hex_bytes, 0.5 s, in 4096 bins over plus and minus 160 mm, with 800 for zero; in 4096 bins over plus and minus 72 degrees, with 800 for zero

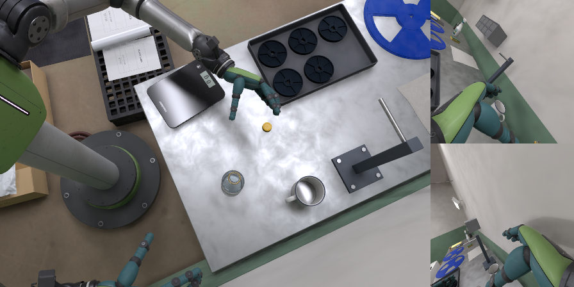R -83 654 -53, 61 41 68, 79 -31 -53, 96, tips 15 -12 123, 21 106 124, 4 106 125, -13 107 122, -28 104 102. L 101 840 289, 13 13 -98, -99 2 -13, 96, tips 15 12 123, 21 -106 124, 4 -106 125, -13 -107 122, -28 -104 102. Camera 1071, 0 97 24, 100 0 0

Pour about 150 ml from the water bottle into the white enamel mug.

800800800800800800000800800800800800800800800800800800800800800800548ADFA7E8938C180A000800800800800800800800800800800800800800800800
